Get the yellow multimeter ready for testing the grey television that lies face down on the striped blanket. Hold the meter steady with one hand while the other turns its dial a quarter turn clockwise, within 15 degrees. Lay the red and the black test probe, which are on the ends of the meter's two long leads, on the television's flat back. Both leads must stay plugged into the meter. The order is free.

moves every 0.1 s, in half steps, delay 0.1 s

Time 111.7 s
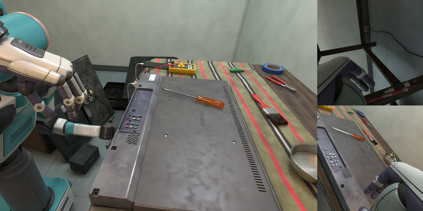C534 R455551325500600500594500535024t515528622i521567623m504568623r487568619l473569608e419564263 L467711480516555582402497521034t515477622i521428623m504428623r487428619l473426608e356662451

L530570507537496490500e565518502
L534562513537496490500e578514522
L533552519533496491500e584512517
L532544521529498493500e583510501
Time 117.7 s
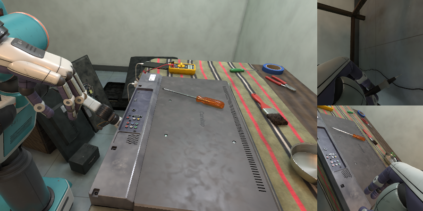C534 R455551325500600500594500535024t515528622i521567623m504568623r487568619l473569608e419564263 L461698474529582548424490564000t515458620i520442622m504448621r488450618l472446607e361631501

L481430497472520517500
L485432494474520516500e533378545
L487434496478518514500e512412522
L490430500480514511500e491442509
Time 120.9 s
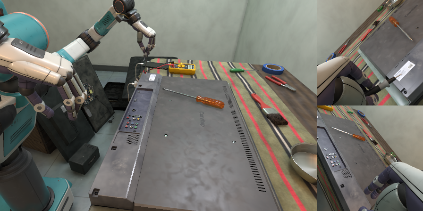C534 R455551325500600500594500535024t515528622i521567623m504568623r487568619l473569608e420564263 L488572476500600500403500525000t515458621i521442622m504448622r488449619l472448607e408573515

L515502490500498498500m501503499r500501500l499500500
L531504477498496498500
L549506462496494501500
L563508452496490501500
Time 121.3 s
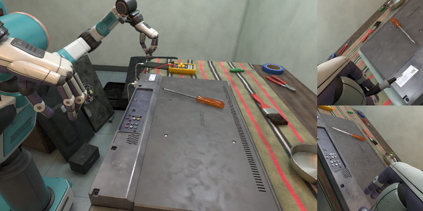C534 R455551325500600500594500535024t515528622i521567623m504568623r487568619l473569608e420564263 L493573473501600499403501523000t515459621i521443622m504449622r488450619l472447607e410573515

L576512443496488501500
L582512440494488501500t502486494m500501499r500501500l501500500
L581512439494490499500t502484493i499510497m500502499e571482460
L581512439496488499500t503481492i499511497l502501500e568486457
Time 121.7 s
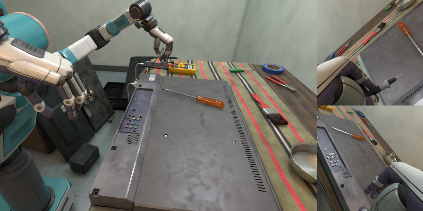C534 R455551325500600500594500535024t515528622i521567623m504568623r487568619l473569608e420564263 L510576460499600495401500515000t515459621i521443622m504449622r488450619l472447607e423567508

L584512440494488499500t503481491m500503498r500501499e569484451
L583510438494488499500t503481491i499512496r501502499e570486444
L581510439494488499500l500501500
L582512440496488499500
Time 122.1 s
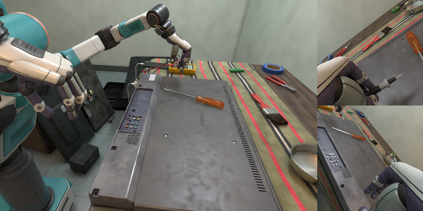C534 R455551325500600500594500535024t515528622i521567623m504568623r487568619l473569608e420564263 L528579447500600491400500506000t516458621i521443622m504449621r488452618l473448607e439563497

L580512443496488499500
L576516445496490499500
L567524453496492499500
L555530463498494498500e539514449
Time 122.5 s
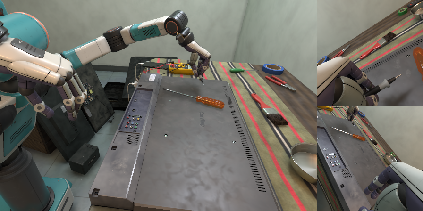C534 R455551325500600500594500535024t515528622i521567623m504568623r487568619l473569608e420564263 L546582434500599487400500498000t515458621i520443622m504449621r488452618l473448607e452561482

L539532476498496498500
L526534486t503484494i500511497m500502500r500499500l499501500
L515528492t502487495i500509497m500501500
L505522495
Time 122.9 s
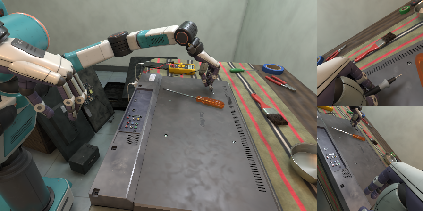C534 R455551325500600500594500535024t515528622i521567623m504568623r487568619l473569608e420564263 L554590429501599486400500496000t516458621i521443622m504449621r488451618l472448607e459564474

L502514500l499500500
L500508502r499499500
hold
L498500500
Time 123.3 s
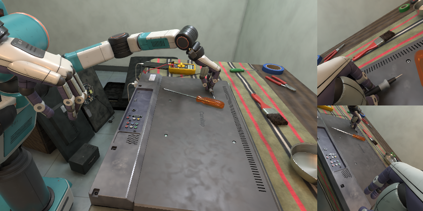C534 R456551325500600500594500535024t515528622i521567623m504568623r487568619l473569608e420564263 L555593429501599486400500496000t515459622i521443622m504449622r488451618l471448607e459565474

hold
hold
hold
Li500508497l501500500
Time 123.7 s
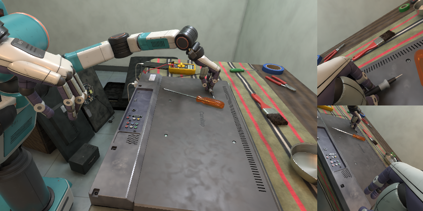C534 R456551325500600500594500535024t515528622i521567623m504568623r487568619l473569608e420564263 L554593429501599486400500496000t515459622i521443622m504449622r487450618l471448607e459565474

hold
L500496500
hold
hold
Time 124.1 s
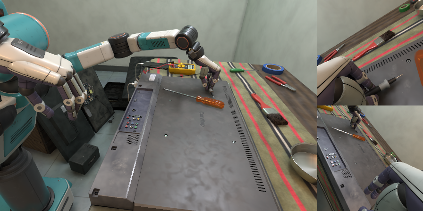C534 R456551325500600500594500535024t515528622i521567623m504568623r487568619l473569608e420564263 L555593429501599486400501496000t515459622i521443622m504449622r487450618l472448607e459565474

hold
Lt501493498i500504499m500501500
Lt501500500i499500500m500501500
Lt500501500i500499500m500499500r500499500l500499500
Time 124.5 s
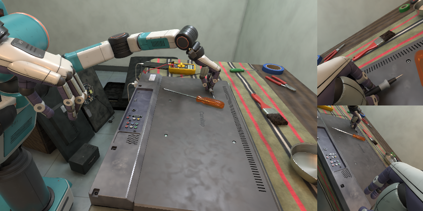C534 R456551325500600500594500535024t515528622i521567623m504568623r487568619l473569608e420564263 L555593429501599486400500496000t515459622i521443622m504449622r487450618l472448607e459565474

hold
Lt500500499i500499500m500498500r500498500l500498500
Lt500501499i500499500m500498500r500498500l500498500
Lt500505500i500495501m500494500r500494500l500495501
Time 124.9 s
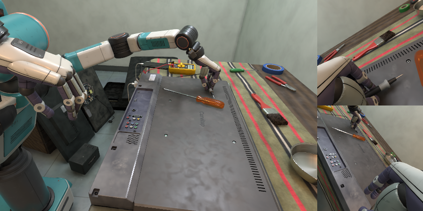C534 R456551325500600500594500535024t515528622i521567623m504568623r487568619l473569608e420564263 L555593429501599486400500496001t515461622i521441622m504448622r487449618l472446607e459565474

Lt500509500i500492501m500489501r500492500l500490501
Lt500511501i500490501m500487501r500488501l500487501
Lt500511500i500490500m500486501r500485501l500486500
Lt500508500l500489500
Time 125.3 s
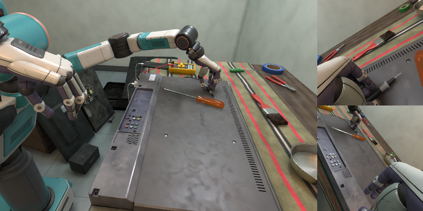C534 R456551325500600500594500535024t515528622i521567623m504568623r487568619l473569608e420564263 L555593429501599486400500496021t515470622i521432623m504436623r487438619l473435608e459565474

Li500497500r500492500
Ll500497500
hold
L498494500
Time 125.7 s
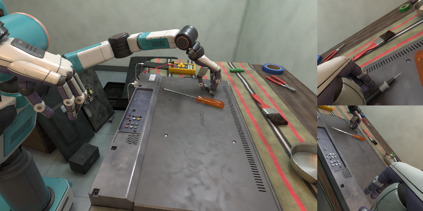C534 R456551325500600500594500535024t515528622i521567623m504568623r487568619l473569608e420564263 L555593429501599486400500496033t515476622i521428623m504428623r487428619l473426608e459565474

L498484500
L496472503
L493464505
L480460513502504500500
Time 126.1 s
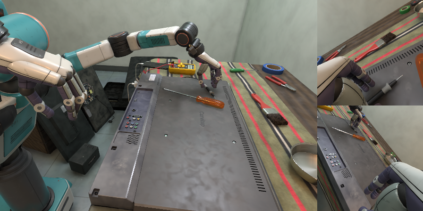C534 R456551325500600500594500535024t515528622i521567623m504568623r487568619l473569608e420564263 L554589429501599486400500496033t515476622i521428623m504428623r487428619l473426608e459564473

L464462526502506500500
L443470539502508500500
L427478550504510499500
L418484558504512499500
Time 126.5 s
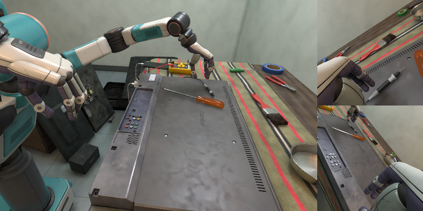C534 R456551325500600500594500535024t515528622i521567623m504568623r487568619l473569608e420564263 L545582436501599488400501501033t515476622i521428623m504428623r487428619l473426608e454561480

L413486562504512501500
L411488563504512501500
L411488563504512499500
L411488563504514501500e430522558
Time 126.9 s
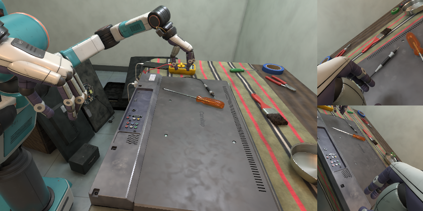C534 R456551325500600500594500535024t515528622i521567623m504568623r487568619l473569608e420564263 L525579449501600491400502510033t515477622i521428623m504428623r487428619l473426608e439562497

L411488563504514501500e431528551
L411488563504512501500
L411486563506512501500
L411486563506514501500
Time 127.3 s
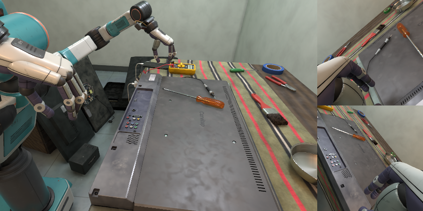C534 R456551325500600500594500535024t515528622i521567623m504568623r487568619l473569608e420564263 L506576463501600494402502519033t515477622i521428623m504428623r487428619l473426608e423568509

L411488563504514501500
L411490563504512501500
L412492560504512501500
L414502556504514501500
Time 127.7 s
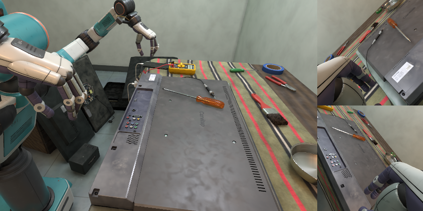C534 R455551325500600500594500535024t515528622i521567623m504568623r487568619l473569608e420564263 L486574477501600498404501528033t515477622i521428623m504428623r487428619l473426608e407574516

L414516548502516500500
L417534539502518500500
L420552531502518502500e420552505
L431568523502518502500e417550499
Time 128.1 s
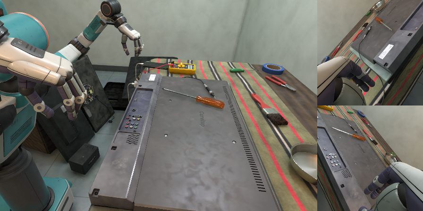C534 R456551325500600500594500535024t515528622i521567623m504568623r487568619l473569608e420564263 L468580487501600500408501540033t515477622i521428623m504428623r487428619l473426608e391584519

L442578515502516500500e418548493
L461590508504510499500
L476594504506506497500
L486600500506502497500
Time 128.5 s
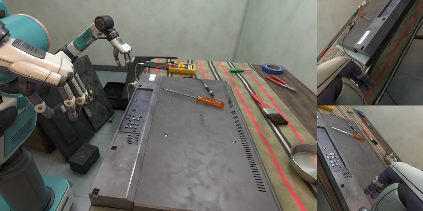C534 R456551325500600500594500535024t515528622i521567623m504568623r487568619l473569608e420564263 L457598490502600503413500549033t515477622i521428623m504428623r487428619l473426608e373595517

L495606497506500497500
L499606494507500495500e448522480
L499606494507500495500
L497608494507500495500
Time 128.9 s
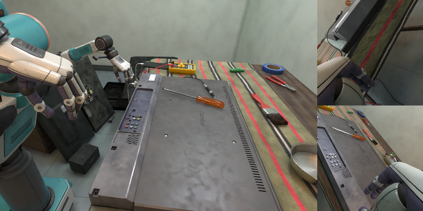C534 R455551325500600500594500535024t515528622i521567623m504568623r487568619l473569608e420564263 L456622489505600508413500550033t515477622i521428623m504428623r487428619l473426608e360603513

L499610496507500495500
L499606496509500494500
L499604494509500494500e480508489
L501602494511500494500e485508492
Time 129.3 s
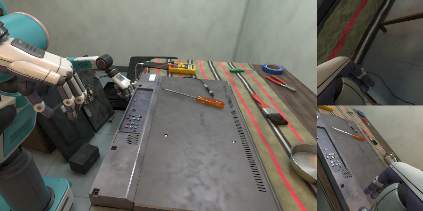C534 R455551325500600500594500535024t515528622i521567623m504568623r487568619l473569608e420564263 L456646488509599514413500550033t515477622i521428623m504428623r487428619l473426608e353607509

L503600495515500492500e495514493
L510596498518500487500e500528490
L512592498524500484500
L514588498529502481500
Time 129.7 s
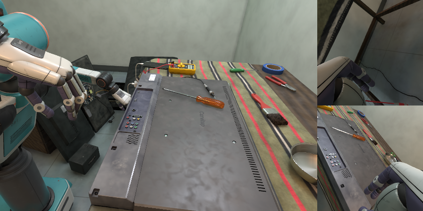C534 R456551325500600500594500535024t515528622i521567623m504568623r487568619l473569608e420564263 L457669488516595526413500550033t515477622i521428623m504428623r487428619l473426608e351610507

L516584499531502479500
L518586499531500479500
L518586499533500481500
L518586499533502481500
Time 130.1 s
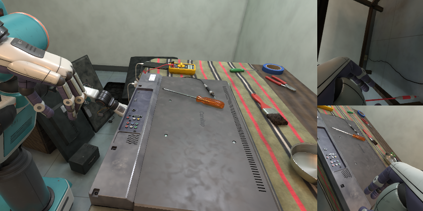C534 R455551325500600500594500535024t515528622i521567623m504568623r487568619l473569608e420564263 L462688488529583547414501551033t515477622i521428623m504428623r487428619l473426608e350628498

L518586499533502479500
L518586501533500479500
L518584501533500481500
L519578503533502481500
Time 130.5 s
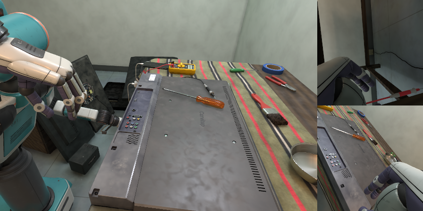C534 R455551325500600500594500535024t515528622i521567623m504568623r487568619l473569608e420564263 L466706489541563566415502552033t515477622i521428623m504428623r487428619l473426608e349649475

L517570505533502481500
L515564506531500481500
L515558506531500481500
L515554504532500483500e586532393
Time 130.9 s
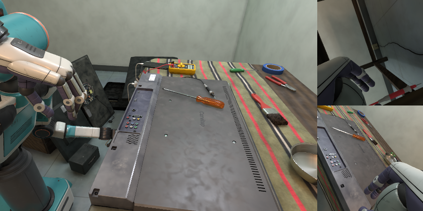C534 R455551325500600500594500535024t515528622i521567623m504568623r487568619l473569608e420564263 L471721490550539578415501553033t515477622i521428623m504428623r487428619l473426608e356664445

L514548502530500483500e585520438
L513538504524500484500e573512472
L509528505519500489500e554508496
L505516503513500494500
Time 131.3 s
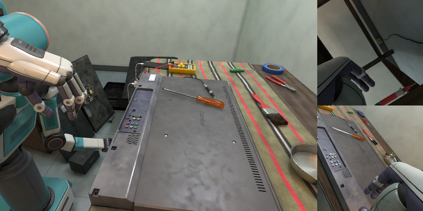C534 R456551325500600500594500535024t515528622i521567623m504568623r487568619l473569608e420564263 L474730490554516583416501554033t515477622i521428623m504428623r487428619l473426608e374669429

hold
L500500502
hold
hold
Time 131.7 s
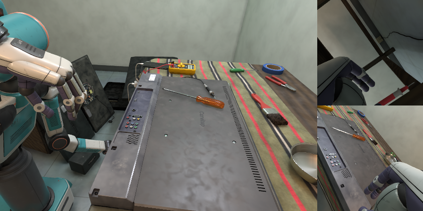C534 R455551325500600500594500535024t515528622i521567623m504568623r487568619l473569608e420564263 L475731491554512583416500554033t515477622i521428623m504428623r487428619l473426608e379670430

hold
L507502509
L515504520e513502530
L521506529
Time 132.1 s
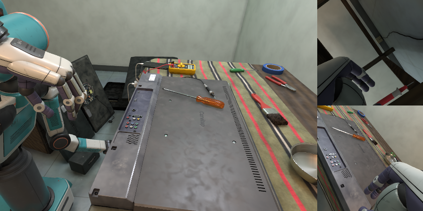C534 R455551325500600500594500535024t515528622i521567623m504568623r487568619l473569608e420564263 L476732492554512583416500554033t515477622i521428623m504428623r487428619l473426608e379670430

L523508533
L525506532
L521506529
L514504522
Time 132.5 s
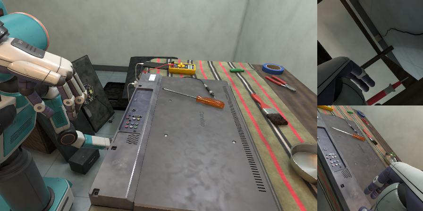C534 R455551325500600500594500535024t515528622i521567623m504568623r487568619l473569608e420564263 L481733499554512583416500554033t515477622i521428623m504428623r487428619l473426608e386670438

L508502515
hold
L502498502
L500498500
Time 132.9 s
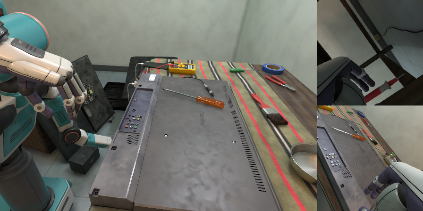C534 R455551325500600500594500535024t515528622i521567623m504568623r487568619l473569608e420564263 L482734502554512583416500554033t515477622i521428623m504428623r487428619l473426608e389669442

hold
Lt500498500i500505500m500502500r500501500
Lt500495500i500508500m500506500r500504500l500504500
Li500508500
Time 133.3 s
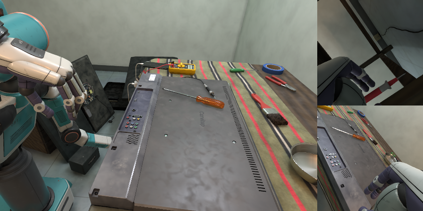C534 R455551325500600500594500535024t515528622i521567623m504568623r487568619l473569608e420564263 L482734502554512583416500554031t515476622i521430623m504429623r487428619l473426608e389669442

Lt500496500i500508499m500506500r500504500
Lt500496500i500507499m500506500r500504500l500504500
Lm500506500r500504500l500505500
Lt499496500i500505499m500506500r500504500l500505500
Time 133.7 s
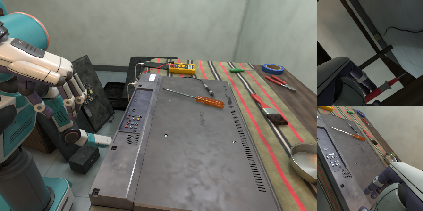C534 R455551325500600500594500535024t515528622i521567623m504568623r487568619l473569608e420564263 L482734502554512583416500554017t516470622i521440622m504437623r487434619l473431608e389669442

Lt499496500i500505499m500506500r500504500l500505500
Lt500496500i500505499m500506500r500504500l500505500
Lt500496500i500504499m500506500r500504500l500505500
Lt500496500i500503499m500505500r500504500l500505500
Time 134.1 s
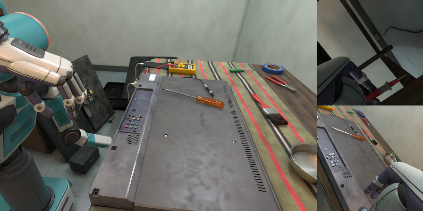C534 R455551325500600500594500535024t515528622i521567623m504568623r487568619l473569608e420564263 L482734502554512583416500554006t515466622i521446621m504445623r487438619l473438608e389669442

Lt500499500i500501500m500501500r500505500l500506499
Lt501491497i500504499m500501499r500507500l500508499
Lt502483493i499509497m500503497r500509500l500507499
Lt503479490i499512496m500505497r500508500l500505499
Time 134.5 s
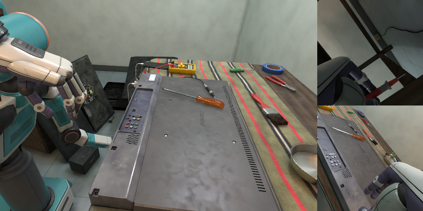C534 R455551325500600500594500535024t515528622i521567623m504568623r487568619l473569608e420564263 L482734502554512583416500554002t515464622i521446621m504448623r487445619l472445607e389669442

Ll501501500
Lt502480491i499513495m501504499r500503500l501501500
L494498491498500500500r501503499
L487494480r501504498
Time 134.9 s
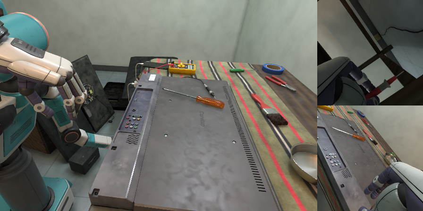C534 R456551325500600500594500535024t515528622i521567623m504568623r487568619l473569608e420564263 L482734502554512583416500554000t516462621i521448620m504450621r487451620l473447607e389669442

L479488471495502505500
L476480463487504510500
L471472460482504515500r500501500
L471466460477506520500
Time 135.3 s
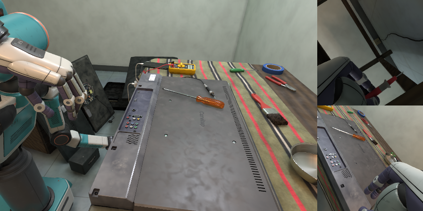C534 R455551325500600500594500535024t515528622i521567623m504568623r487568619l473569608e420564263 L478731495554521581417499556000t516462621i521448620m505451621r487452619l473448607e379670437

L474462462475506522500
L474460462473506522500
L474456464472508525500r501503499
L473452468472510525500
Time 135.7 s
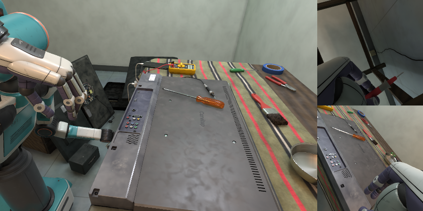C534 R456551325500600500594500535024t515528622i521567623m504568623r487568619l473569608e420564263 L471724486552546573420496559000t515462621i521448620m505451621r487452619l473448607e359664447

L474444474472510525500
L476436479473510524500
L477428485473512524500
L478422489473514524500e519394631
